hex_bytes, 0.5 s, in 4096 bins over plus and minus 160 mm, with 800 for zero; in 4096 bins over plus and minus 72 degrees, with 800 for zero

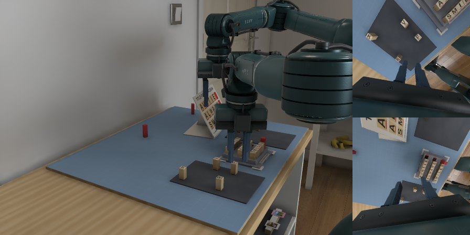R 112 255 909, 0 100 0, 100 0 -4, 50. L 139 328 705, 0 100 0, 100 0 -3, 21. Base. Camera 1222, 0 31 95, 100 1 0

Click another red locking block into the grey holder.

8008008008008008008C1800800800800800800CE2875875956
